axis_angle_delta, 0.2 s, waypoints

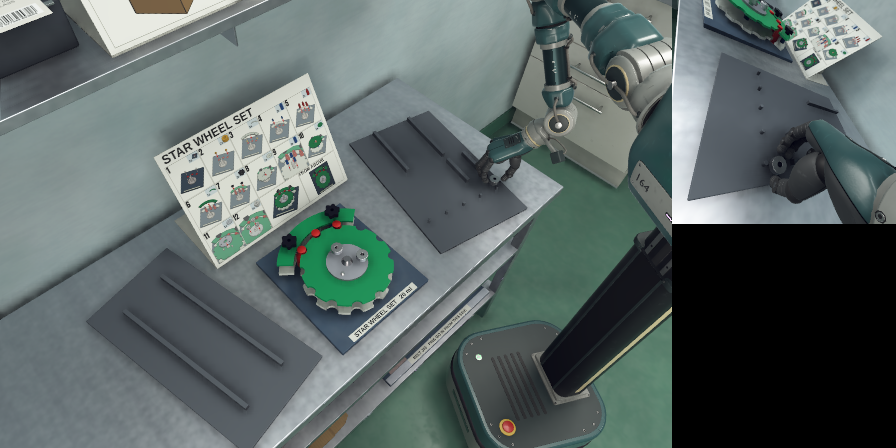R 106 -384 802, 0 -1 -100, 97 -25 0, 33, tips 15 23 125, 24 71 125, 6 70 125, -10 40 66, -21 39 60. Base. Camera 719 400 1812, -14 -58 -80, -98 22 1

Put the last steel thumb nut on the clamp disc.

position: 0.0 0.1 -0.5; rotation: 0.38 0.39 0.83 0.1; thumb: 0.0 0.0 0.0; index: 0.0 0.0 0.0; middle: 0.0 0.0 0.0; ring: 0.0 0.0 0.0; little: 0.0 0.0 0.0
base: 0.0 0.0 0.0
